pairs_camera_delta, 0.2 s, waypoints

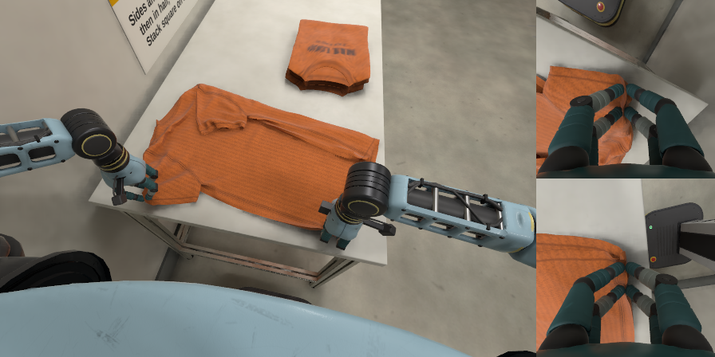R 154 126 578, 0 49 87, -38 80 -46, 0, tips 19 -9 132, 19 7 132, -19 6 132, -19 -8 132. L -313 31 619, -1 49 87, -97 20 -12, 0, tips 19 7 131, 19 -9 131, -19 -11 131, -19 5 131. Base. Head 12 60. Camera 1399, 0 -50 -87

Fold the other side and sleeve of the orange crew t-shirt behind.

R: position x=+4 y=-17 z=-12 rotation rx=-0.2 ry=+0.1 rz=+0.1 grip=+1 thumb thumb_x=+0 thumb_y=+24 thumb_z=-13 index index_x=+0 index_y=-33 index_z=-22 middle middle_x=+0 middle_y=-32 middle_z=-22 ring ring_x=+0 ring_y=+33 ring_z=-22 | L: position x=+5 y=-29 z=-24 rotation rx=-0.1 ry=-4.4 rz=-7.8 thumb thumb_x=+0 thumb_y=-22 thumb_z=-13 index index_x=+0 index_y=+31 index_z=-20 middle middle_x=+0 middle_y=+30 middle_z=-19 ring ring_x=+0 ring_y=-31 ring_z=-22 | base forward=+0 left=+0 turn_left=+0.0 | head pan=-0.1 tilt=+0.0
